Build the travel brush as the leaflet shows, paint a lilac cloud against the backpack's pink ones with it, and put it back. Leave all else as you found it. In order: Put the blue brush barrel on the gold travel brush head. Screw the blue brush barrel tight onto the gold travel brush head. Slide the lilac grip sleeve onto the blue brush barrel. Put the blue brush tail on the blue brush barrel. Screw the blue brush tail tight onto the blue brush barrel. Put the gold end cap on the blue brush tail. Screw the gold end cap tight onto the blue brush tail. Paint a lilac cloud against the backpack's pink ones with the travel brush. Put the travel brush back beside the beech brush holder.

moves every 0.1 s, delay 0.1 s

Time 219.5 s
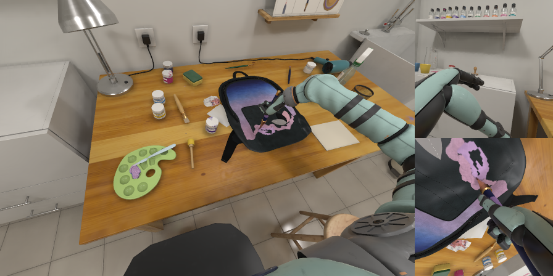C557 R558600360449534579465576445000t560577567i519540552m504538545e624564276 L377600250528543586579541454081t513510603i518411604m503411605e406566138 E483544

R508499502
R507499501
R506499499
R504499496
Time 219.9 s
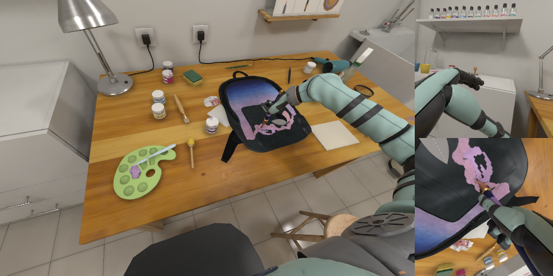C557 R560600361449534579465576445000t560577567i519540552m504538545e624564275 L377600250528543586579541454081t513510603i518411604m503411605e406566138 E483544

R503499493
R502499490
R501499492
hold
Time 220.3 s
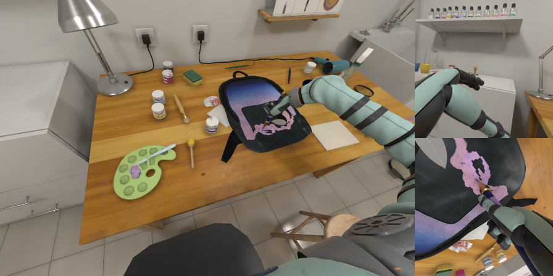C557 R562600359450533580465576446000t560577567i519540552m504538545e626563273 L377600250528543586579541454081t513510603i518411604m503411605e406566138 E483544

hold
hold
R501499494
R501499489
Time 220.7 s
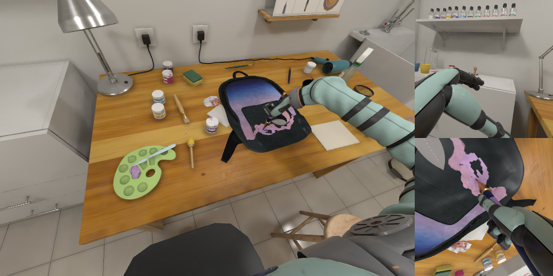C557 R562600357449533580465576446000t560577567i519540552m504538545e626563272 L377600250528543586579541453081t513510603i518411604m503411605e406566138 E483544

R501499488
R502499488e505493492
R506499492
R510499497
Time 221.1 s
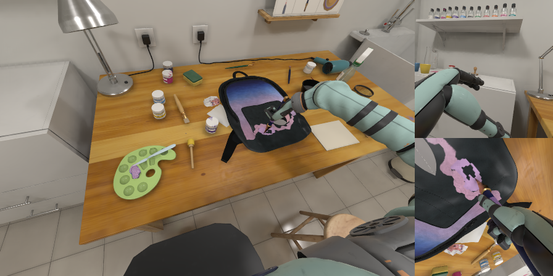C557 R562600353450533580465576446000t560577568i519540552m504538545e628561269 L377600250528543586579541454081t513510603i518411604m503411605e406566138 E483544

R507499503
R502499508
R500499510
R499499510
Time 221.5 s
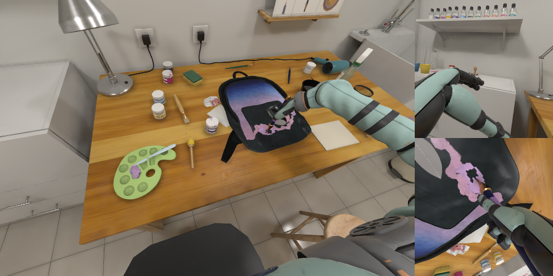C557 R565600355449534579465576445000t560577567i519540552m504538545e628561269 L377600250528543586579541454081t513510603i518411604m503411605e406566138 E483544

R499499510
R500499509
R505499506
R509499501
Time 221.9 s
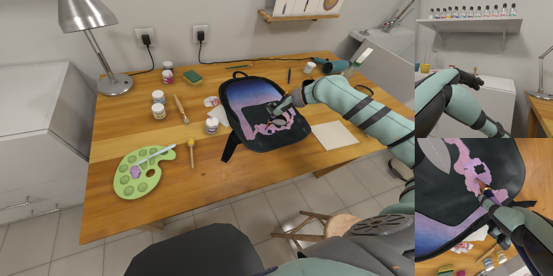C557 R564600359449534579465576445000t560577567i519540552m504538545e626563273 L377600250528543586579541454081t513510603i518411604m503411605e406566138 E483544

R508499495
R504499490
R502499489
R501499488
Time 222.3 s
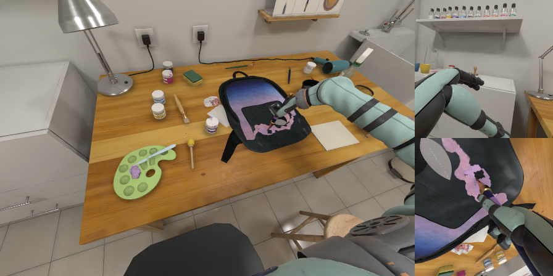C557 R567600357450533580465576446000t560577567i519540552m504538545e627562270 L377600250528543586579541454081t513510603i518411604m503411605e406566138 E483544

R501499488
R502499489e504494493
R506499493
R510499499
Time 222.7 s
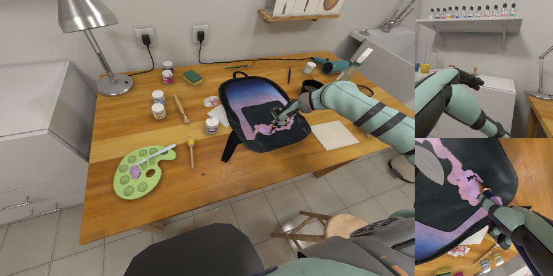C557 R568600353450533580465576446000t560577568i519540552m504538545e629560267 L377600250528543586579541454081t513510603i518411604m503411605e406566138 E483544

R507499506
R502499511i500501498m501501499
R500499513
R499499512
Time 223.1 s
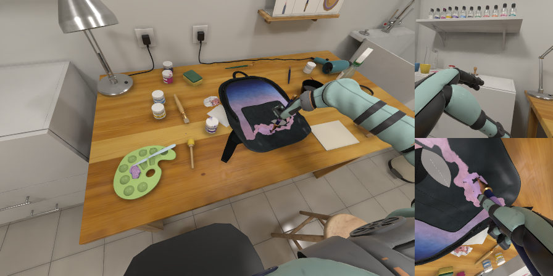C557 R570600356449534579465576445000t560577567i519540552m504538545e629560268 L377600250528543586579541454081t513510603i518411604m503411605e406566138 E483544

R499498507i501501496m500503499
R500497502
R501493500
R500490499i500501497m500502498
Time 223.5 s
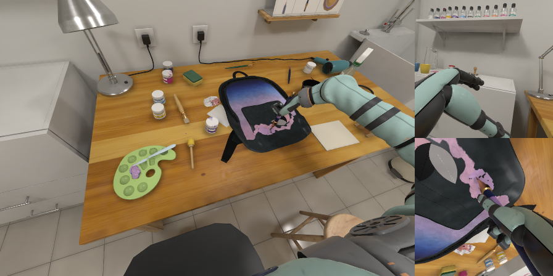C557 R570600359449534579465576445000t560577567i519540552m504538545e627561270 L377600250528543586579541454081t513510603i518411604m503411605e406566138 E483544

R500487499i500501498
R500487499m500501499
R500491498i500500499
hold
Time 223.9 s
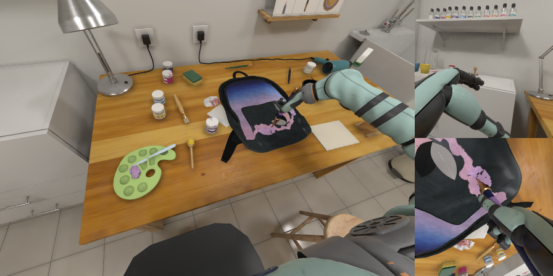C557 R570595359450533580465576446000t560577567i519540552m504538545e628559270 L377600250528543586579541454081t513510603i518411604m503411605e406566138 E483544

R500498499
hold
Ri500501497m500502498
R498498498
R488498493500498500500
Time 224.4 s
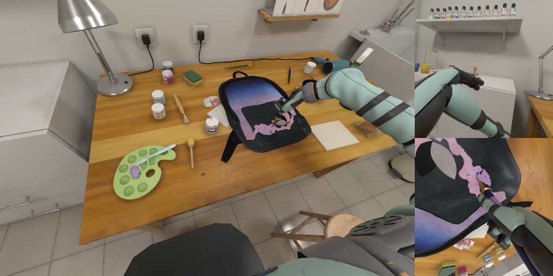C557 R570595359449533580465576446000t560577567i519540552m504538545e628559270 L377600250528543586579541454081t513510603i518411604m503411605e406566138 E483544

R476497488500495500500m500502499e498497505
R464495483500493500500
R456495479500491500500i500501499m500501499
R453495477500490500500i500501498
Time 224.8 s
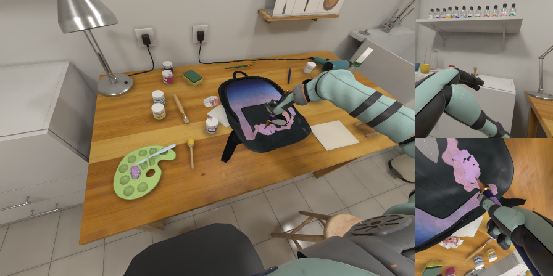C557 R557594353443533575469576443000t560577567i519540552m504538545e627558272 L377600250528543586579541454081t513510603i518411604m503411605e406566138 E483544

R452495476500490500500
R451495476500490500500
R451495476499490500500i500501496m500503499
R452495476499490501500
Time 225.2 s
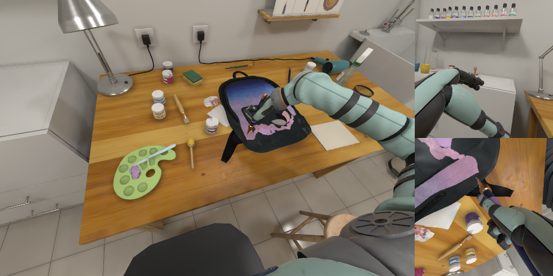C557 R538593344434533568477577440000t560577567i519540552m504538545e623560278 L377600250528543586579541454081t513510603i518411604m503411605e406566138 E483544

R451495477500490501500
R451495477500490500500
R452495477500490500500
R452495476500490500500
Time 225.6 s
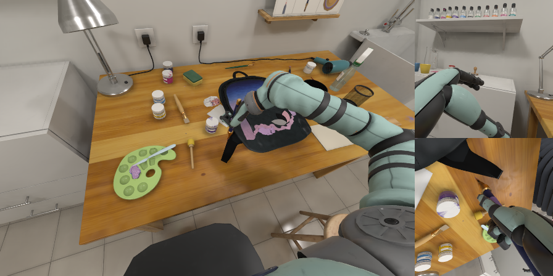C557 R516591333425533557486576437000t560577567i519540551m504538545e614566289 L377600250528543586579541454081t513510603i518411604m503411605e406566138 E483544

R452495477500490500500
R452495477500490500500
R452496477499490500500
R452496477499490500500
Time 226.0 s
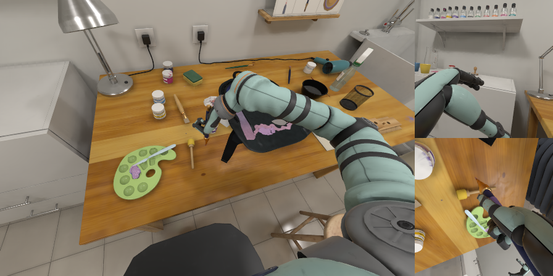C557 R491590322417534544497576436000t560577568i519540551m504538545e598571301 L377600250528543586579541454081t513510603i518411604m503411605e407566138 E483544

R452495477500490501500
R452495477500491501500
R453495477500491500500
R453495477500490500500
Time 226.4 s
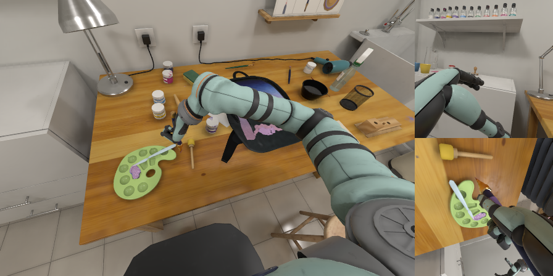C557 R469588311411534531506576435000t560577568i519540551m504538545e577574309 L377600250528543586579541454081t513510603i518411604m503411605e407566138 E483544

R453495477500490500500
R453495477500491501500
R453496478500491501500e450501496
R457501480500492500500
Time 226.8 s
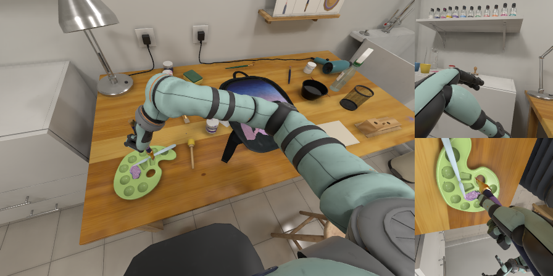C557 R447587301407534517516576437000t560577568i519540551m504538545e555572312 L377600250528543586579541454081t513510603i518411604m503411605e407566138 E483544

R463508482500493500500
R478515489500496501500
R493519496500498501500
R500513500
